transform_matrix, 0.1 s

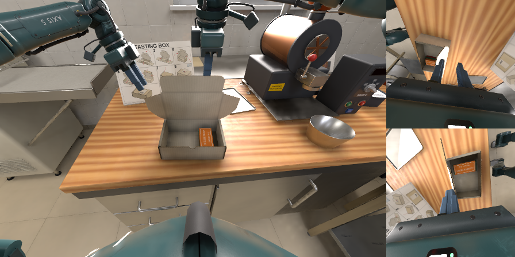R 527 -25 278, 18 1 -98, -98 -4 -18, 0. L 572 196 220, -1 -36 -93, 100 2 -2, 30. Base. Head 2 42. Camera 111 3 439, 74 2 -67, 3 -100 0
right matrix: 0.036 -0.983 0.178 0.527 -0.999 -0.036 0.006 -0.025 0.000 -0.178 -0.984 0.278; gripper: 0.000
left matrix: -0.025 1.000 -0.008 0.572 0.931 0.021 -0.365 0.196 -0.364 -0.017 -0.931 0.220; gripper: 0.030
base: 0.000 0.000 0.000
head: 0.031 0.741

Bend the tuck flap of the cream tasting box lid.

right matrix: 0.038 -0.985 0.170 0.508 -0.999 -0.038 0.007 -0.026 0.000 -0.170 -0.985 0.253
left matrix: -0.026 1.000 -0.011 0.573 0.931 0.021 -0.364 0.196 -0.363 -0.020 -0.931 0.219
